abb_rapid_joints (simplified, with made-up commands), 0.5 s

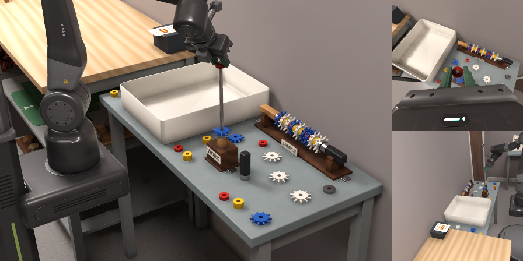R joints 33 10 95 42 61 101, 453 -158 323, 57 32 -75, 49 -87 0, 26. Torso joints 422. Base. Camera -380 -1478 979, 43 76 -49, 86 -51 -4
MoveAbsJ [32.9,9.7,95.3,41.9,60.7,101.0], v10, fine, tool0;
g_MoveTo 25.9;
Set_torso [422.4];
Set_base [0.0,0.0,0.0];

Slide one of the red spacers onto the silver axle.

MoveAbsJ [33.1,11.3,97.1,43.3,58.4,98.2], v30, fine, tool0;
g_MoveTo 16.1;
